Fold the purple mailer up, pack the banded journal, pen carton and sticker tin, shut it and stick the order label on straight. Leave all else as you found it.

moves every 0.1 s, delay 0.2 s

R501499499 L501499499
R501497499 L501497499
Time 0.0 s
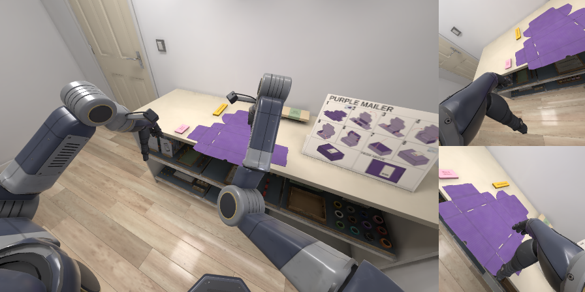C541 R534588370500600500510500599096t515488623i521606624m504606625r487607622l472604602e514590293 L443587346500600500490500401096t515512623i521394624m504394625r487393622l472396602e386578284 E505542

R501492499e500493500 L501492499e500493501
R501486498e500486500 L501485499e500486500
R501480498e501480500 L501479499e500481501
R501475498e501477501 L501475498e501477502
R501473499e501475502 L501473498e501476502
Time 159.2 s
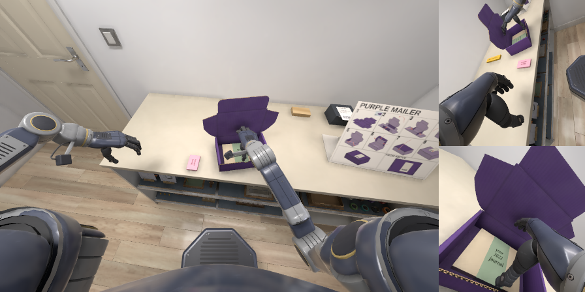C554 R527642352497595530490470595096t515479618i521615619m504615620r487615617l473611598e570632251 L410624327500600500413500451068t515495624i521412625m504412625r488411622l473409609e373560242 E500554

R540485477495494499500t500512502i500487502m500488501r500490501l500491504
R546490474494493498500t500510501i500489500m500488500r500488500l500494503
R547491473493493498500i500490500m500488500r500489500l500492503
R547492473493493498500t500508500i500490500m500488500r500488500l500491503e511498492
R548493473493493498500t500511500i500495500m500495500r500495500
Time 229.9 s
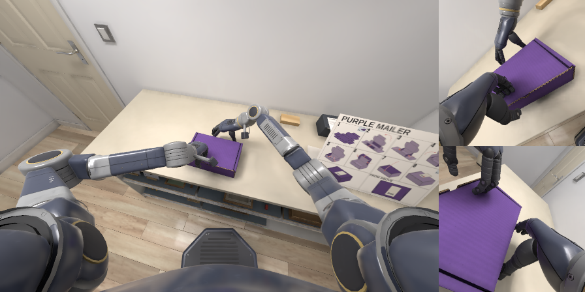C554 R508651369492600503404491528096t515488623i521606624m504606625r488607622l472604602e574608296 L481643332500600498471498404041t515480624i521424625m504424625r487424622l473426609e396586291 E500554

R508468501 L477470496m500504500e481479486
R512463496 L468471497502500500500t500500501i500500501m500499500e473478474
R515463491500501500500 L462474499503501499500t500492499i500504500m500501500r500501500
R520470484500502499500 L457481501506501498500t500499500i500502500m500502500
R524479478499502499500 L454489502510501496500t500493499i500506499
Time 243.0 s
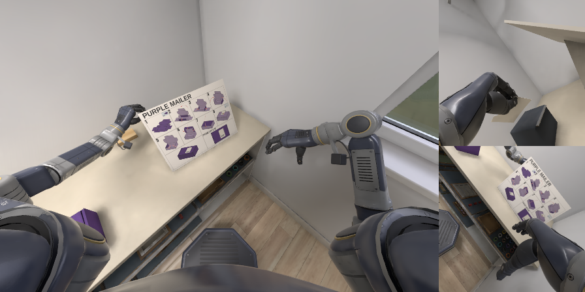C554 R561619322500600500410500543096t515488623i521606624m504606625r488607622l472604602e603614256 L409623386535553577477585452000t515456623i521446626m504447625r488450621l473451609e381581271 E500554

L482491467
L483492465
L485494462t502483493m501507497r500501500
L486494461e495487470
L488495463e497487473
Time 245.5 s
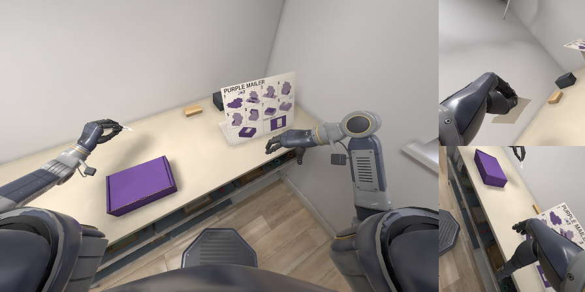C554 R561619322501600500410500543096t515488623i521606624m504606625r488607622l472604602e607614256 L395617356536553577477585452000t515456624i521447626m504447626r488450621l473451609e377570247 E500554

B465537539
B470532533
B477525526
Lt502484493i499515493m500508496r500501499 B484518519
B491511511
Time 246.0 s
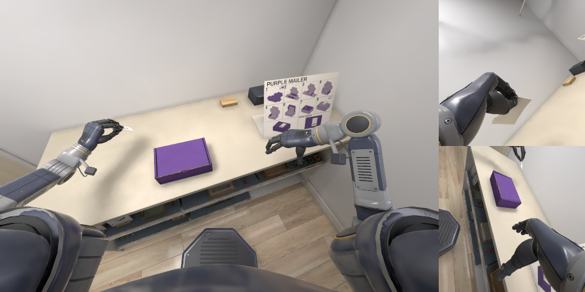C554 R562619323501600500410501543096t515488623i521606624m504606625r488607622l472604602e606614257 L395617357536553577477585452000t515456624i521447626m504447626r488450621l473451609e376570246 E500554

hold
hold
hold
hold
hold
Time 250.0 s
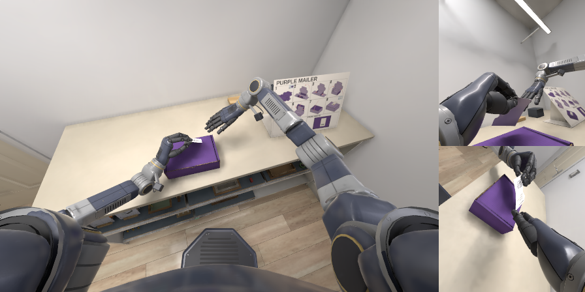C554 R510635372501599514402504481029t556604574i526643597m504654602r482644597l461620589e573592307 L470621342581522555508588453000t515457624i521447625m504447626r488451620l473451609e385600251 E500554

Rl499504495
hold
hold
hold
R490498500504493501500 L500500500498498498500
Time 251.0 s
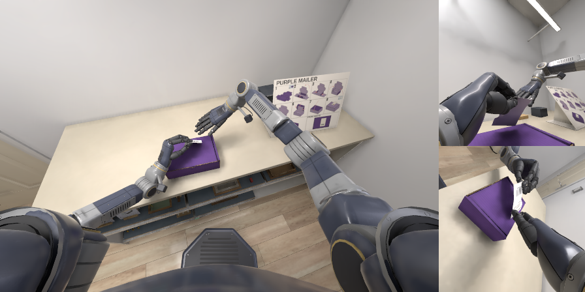C554 R498636374494597523407503465029t556604574i526643597m504654602r482644597l460621588e565591310 L469624343579521558515585449000t515457624i521447625m504447626r488451620l473451609e388605249 E500554

R488512492 L501503500
R494514494 L500502499500501501500
R497513496 L501502499500503503500
R499511497 L501503500501504504500
R501510498 L500503501501504504500
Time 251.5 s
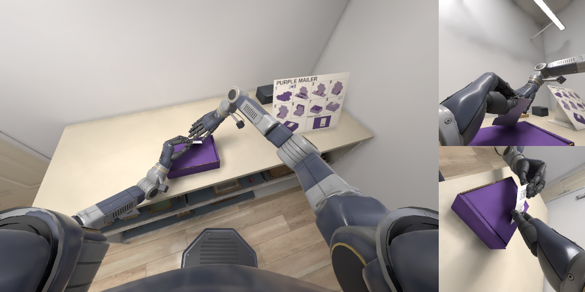C554 R491642372493597525408503461029t556604574i526643597m504654602r482644597l460621588e560594309 L469626343579521558517584448000t515457624i521447625m504447626r488451620l473451609e389606248 E500554

R502511498 L500503500501504504500
R501511498
R501511498 L501500499500501501500
R501508498i501498502
Ri502497504m501501499
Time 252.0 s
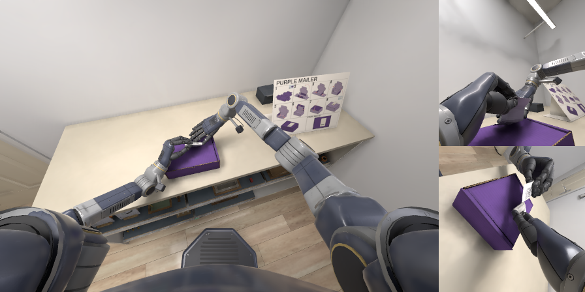C554 R490648371492597525408503461031t556604574i525646594m504654602r482644597l460621588e559596308 L469628343581525554509585448000t515457624i521447625m504448625r488451620l473451609e387603252 E500554

R501504498501499498500i503497504m501501499
Rm501501498e500497502
R500503498i504495506m501499500
hold
Ri504494507m500498501l500499501 Lt501487495i499511495m501504498
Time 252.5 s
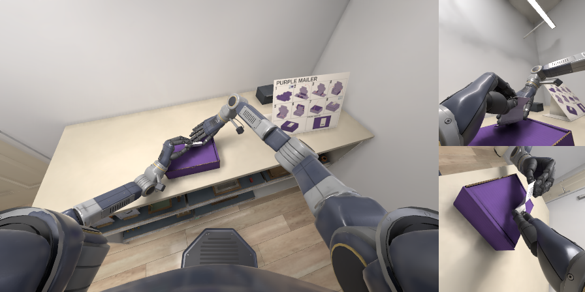C554 R491649371491597524408501461032t556604574i525647593m504655601r482644597l460621588e559596308 L469628343581525554509585448000t515457624i521447625m504448625r488451620l473451609e387603253 E500554

Ri504493508m500500499l500502497 Lt500496499i500504499m500501500
Lt500501500i500499500m500499500r500499500l500499500
Rm500501498 Lt500502500i500498500m500498500r500497500l500498500
Ri503494507m500501497 Lt500503500i500497500m500496500r500496500l500496500
Ri502494507m500501497 Lt500503499i500496499m500495500r500495500l499495500
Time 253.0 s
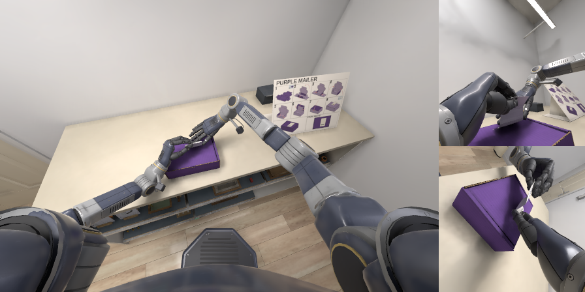C554 R490649371490597524408500460029t556604574i527644596m504653603r482644597l461620589e559596308 L469628343581525554509585448000t515460625i520445626m504448625r488451620l473451609e387603253 E500554

Rm500501496 Lt500510499i501490499m500489500r500489501l499485500
Rm500502495 Lt501510499r500488501l499488500
Ri501494506m500503494 Lt501509499i500495500
Rm500501498 Lt501505499l500495500
Rm500498503 Lr500498501
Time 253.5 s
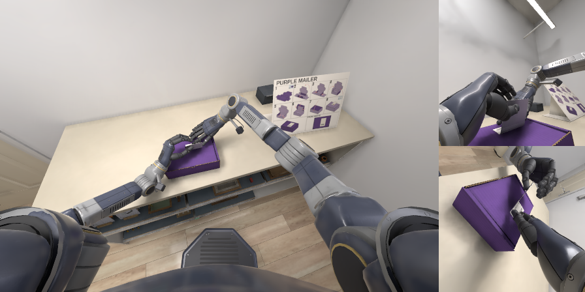C554 R490649371491597524408501460030t556604574i528644596m504654600r482644597l461621588e559596308 L469628343581525554508585448021t514472624i521435625m504437625r488438621l472437609e387603253 E500554

Rm500498504 Lt501500500
Rm500497504 Lt500499500
Rm500500501 Lt500497500
Ri500493507m500499502 Lt500497500
Rm500500501 Lt500496500
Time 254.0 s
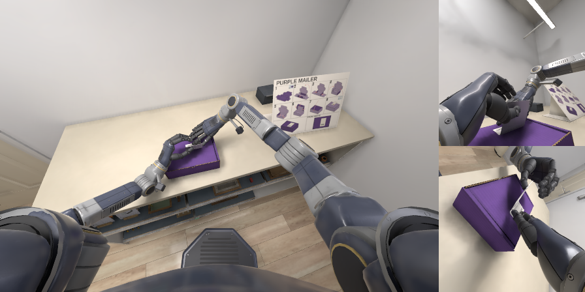C554 R490649371491597524408501460030t556604574i528644596m504653601r482644597l461621588e559596308 L469628343581525554509585448024t515475624i520436625m504436625r488435622l472433609e387603253 E500554

L500499498t500496500
L494497495t500496500
L488495491t501496500
Rm501500500 L484494488t501496500
Ri500493507 L484493488
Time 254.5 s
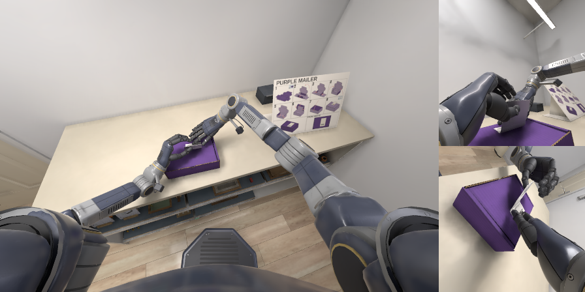C554 R490649371491597524408501460030t556604574i527644596m504654601r482644597l461621588e558596308 L467627342581525554508585448021t515472624i520436625m504436625r488435622l472433609e386602252 E500554

Rm501499501 L484492488t501496500
Ri501494507 L483490487
Ri502495506 L482488486e490480490
Ri502494506m500499501l500499501 L481486486t500500501
Ri502495505l499502497 L481484486t500501500
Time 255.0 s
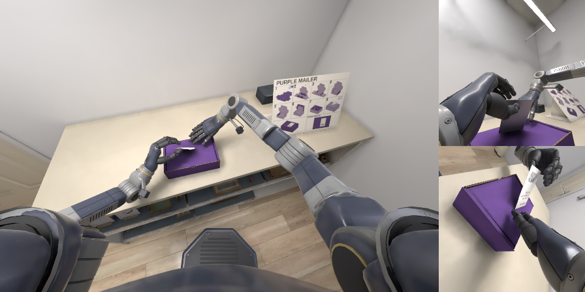C554 R490649371491597524408501460029t556604574i526642598m504654601r482644597l461621588e559596308 L458623336581525554509585448017t515468624i520436625m504436625r488435622l472433609e381595245 E500554

L482485487t500502500
Rm500499501 L489490491
Rm500498501 Lt500502500
Ri502496504
Rm500498502
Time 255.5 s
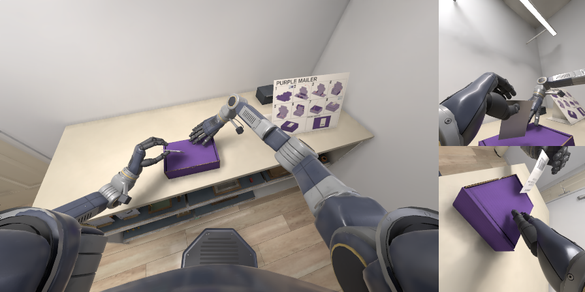C554 R490649371491597524408501460029t556604574i526642598m504654601r482644597l460621588e559596308 L449616330581525554508585448019t515470625i520436625m504436625r488435622l472433609e377584239 E500554

Rm500500501
Ri503496504
Rm500498503
Rm500498502
Rm500498502 Lt500501499
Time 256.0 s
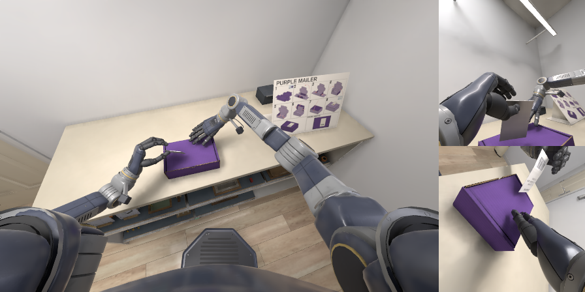C554 R490649371491597524408501460029t556604574i526643597m504654601r482644597l460621588e559596308 L449617330581525554508585448020t515471625i520436625m504436625r488435622l472433609e377584238 E500554

hold
hold
Rm500498502
Ri502497504
R503498501 L506499502500498500500
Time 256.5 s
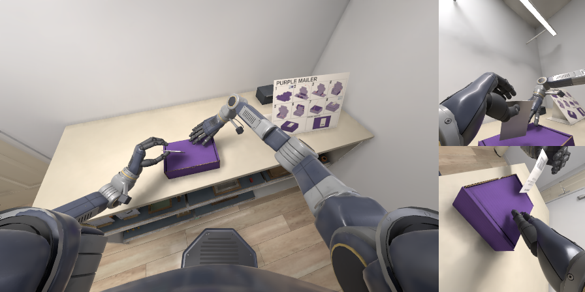C554 R490649371491597524408501460029t556604574i527643597m504653602r482644597l460621588e559596308 L449617330581525554509585448021t515472624i520436625m504436625r488435622l472433609e377584238 E500554

R504489503m500498503 L513497507500495500500t500499500
R504483505i502497503m500498503 L518496511500493499500t500499501
R505484506i500500499m500501499 L520497512499492499500
R507490507i499503496 L521499513499491499500
R507493508i498503496l500499501 L522500513500490499500
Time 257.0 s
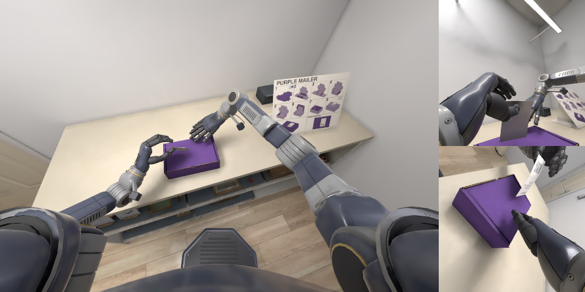C554 R492644373492597525408503460027t556604574i529640601m504651604r482644597l460621588e559594309 L455616334577524560513585448020t515471624i520436625m504436625r488435622l472433609e379589237 E500554

R507496508m500501499l500502497 L522500514500490499500
R507497507i499501499 L522500514499491499500
R507497506 L518501514499492500500
R506498505 L512503513500494500500e520523505
L506506512500496500500t499500500e512514509
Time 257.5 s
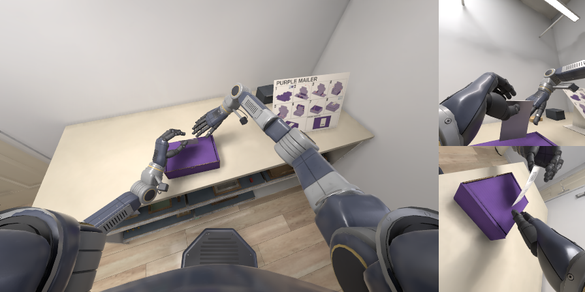C554 R495642378493597525408503460029t556604574i527643597m504653602r482644597l461620589e557590311 L466616343566524572524583450020t515471625i520436625m504436625r488435622l472433609e391608234 E500554

R501499500 L501508512e507508511
R501499499 L499506509
hold
L500500500
hold
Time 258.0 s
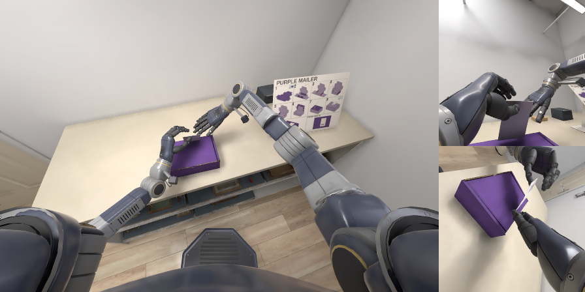C554 R496641379493597525408503460029t556604574i527643597m504653602r482644597l461621588e556588312 L467619349562524575526583451020t514471625i520436625m504436625r488435622l472433609e398615238 E500554

hold
Lt501500499
hold
hold
hold
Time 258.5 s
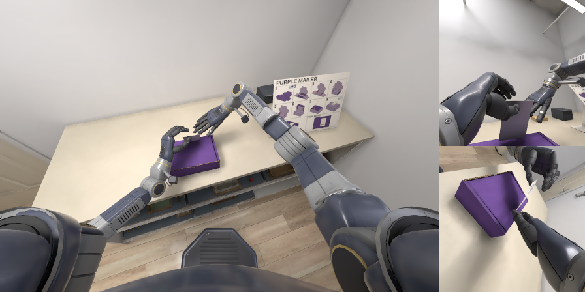C554 R496641379493597525408503460029t556604574i527643597m504653602r482644597l461621588e556589312 L467619349562524575526583451020t515471624i520436625m504436625r488435622l472433609e398616238 E500554

hold
hold
Lt500500501
hold
L501500498
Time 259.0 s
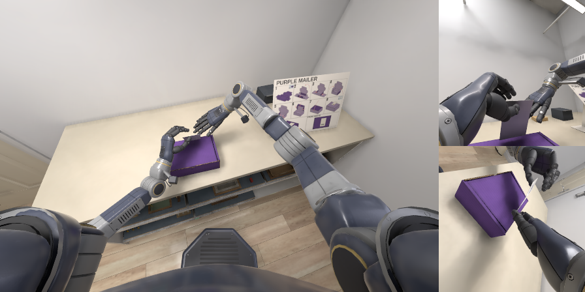C554 R496641379493597525408503460029t556604574i527643597m504653602r482644597l461621588e556589312 L467619349562524575526583451020t515471624i520436625m504436625r488435622l472433609e398616238 E500554

L502503495
L504506492
L504508491499500500500
L503508491498500499500
R499499498 L503508492498500499500
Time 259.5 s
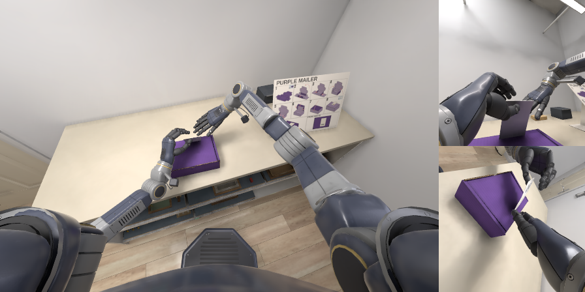C554 R496641379493597525408503460029t556604574i527643597m504653602r482644597l461621588e556589312 L468621347562524575526583451020t515471625i520436625m504436625r488435622l472433609e398616237 E500554

R498499496 L503509493497500499500e496496501
R497499495 L502510493496500499500e494495503
R497500494 L502509493495500499500e495496501
R495501492 L502509494494500499500e496496500
R494501490 L502510494493501499500e496496501
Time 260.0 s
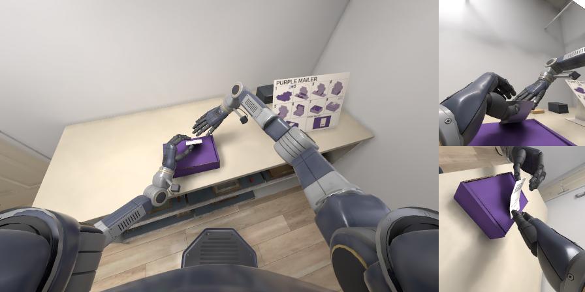C554 R495641378493597525408503460029t556604574i527643597m504653602r482644597l461621588e557589311 L469627344562527573528579446020t515471625i520436625m504436625r488435622l472433609e397614236 E500554

R494503488 L502510495493500498500e496497501
R494503488 L501509496494500499500e497498501
R496501492 L501505497e499498501
L501501498499500500500t500500499
hold
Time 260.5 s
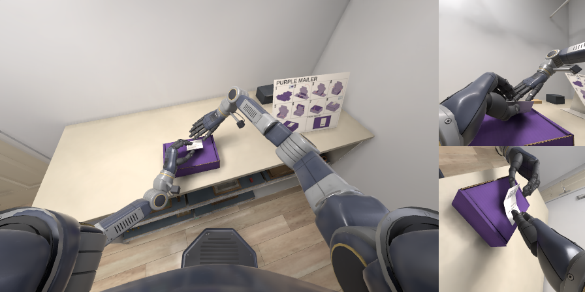C554 R491643373493597525408504460029t556604574i527643597m504653602r482644597l461621588e559593310 L470632341563534569530572437020t515471625i520436625m504436625r488435622l472433609e395612236 E500554

hold
hold
R501505499
R501511499
R501512498
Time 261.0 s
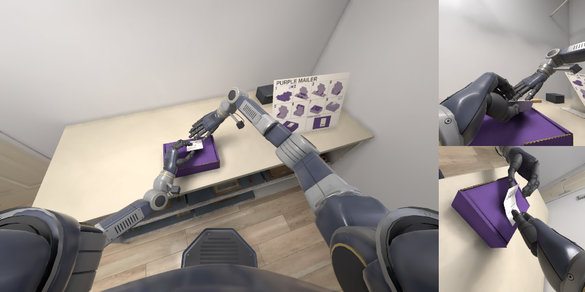C554 R491643373493597525408503460029t556604574i527643597m504653602r482644597l461621588e559593309 L470632341563534569530572437020t515471624i520436625m504436625r488435622l472433609e395612236 E500554

R501510498 Lt499500501
R501510498
R501509497
R501507494
R502505491 Lt501500500
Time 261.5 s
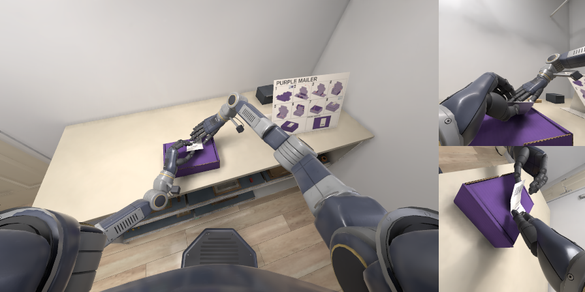C554 R491649373492597525408503460030t556604574i526644595m504654601r482644597l461621588e558595309 L470632341563534569530572437020t514471625i520436625m504436625r488435622l472433609e395612236 E500554

R502504489i502498503m503498502
R503503488i503498503
R504502488i504497504m505497503e510504497
R504503489m505497503e509503497
R503503492i504496504
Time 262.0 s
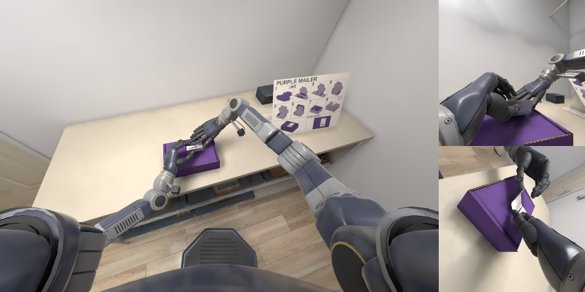C554 R492650368491597525408501461031t556604574i525645595m502655600r482644597l461621588e561599306 L470632341563534569530572437020t515471625i520436625m504436625r488435622l472433609e395612236 E500554

Ri504496504m505497504
hold
Ri504496504m505497504
hold
R501503501i504496505m505497503
R500504505
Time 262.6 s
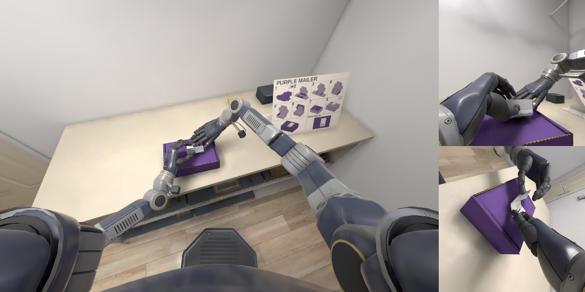C554 R492649367491597524408501462030t556604574i526644596m503654601r482644597l461621588e564600305 L470632341563534569530572437020t515471625i520436625m504436625r488435622l472433609e395612236 E500554

R499504508
R499503509m502497504
Ri499496505
Ri499496505m500496505 Lt500500499
Ri498496505m499496505
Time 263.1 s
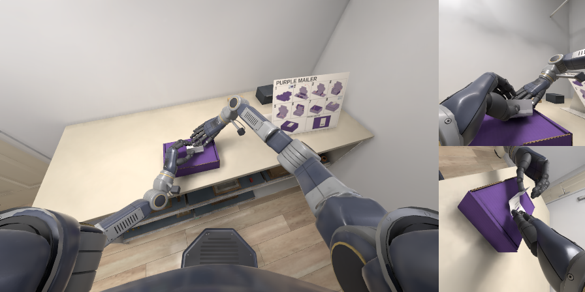C554 R491649370490597524408501460031t556604574i532645595m509654600r482644597l461621588e560597308 L470632341563534569530572437020t515471625i520436625m504436625r488435622l472433609e395613237 E500554

hold
Ri497495505m498496505
Ri496495506m497497504 L500500499500501500500t499500500
R503504497i496495506 L501500495499503500500
R505504493i495493507m496496504 L502501490499506500500
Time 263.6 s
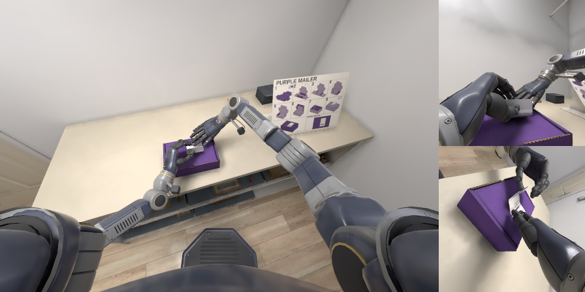C554 R491649370490597524409501459031t556604574i531645595m510655600r482644597l461621588e560597308 L470632341563534569530572437020t515471624i520436625m504436625r488435622l472433609e395613237 E500554

R505504491i496493507m495495505 L503501487500508500500
R505504491m497495505l500499501 L504500486500509500500
R506504491i500494506m499495505l499502497 L504499485499509500500t499499500
R505504491 L505499483499510500500t500499500
R505504491i502494506 L505499484499511500500
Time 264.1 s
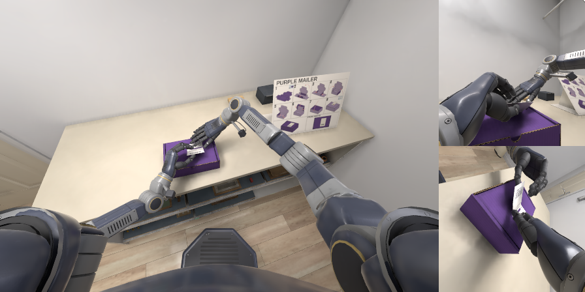C554 R492649367490596524408501461029t556604574i522643597m501653602r482644597l461621588e564600305 L471633336571535561523571433021t515471624i520436625m504436625r488435622l472433609e389606239 E500554

R505504492i505495506m503497503 L503497485499511500500
R505504491i506495505 L494493485499510500500
R505504490i507496505m504497503 L485489485499510500500
R504504489i508497503m505497503 L481487485500510500500
R504505489i506498502m505497503 L481488486500510500500
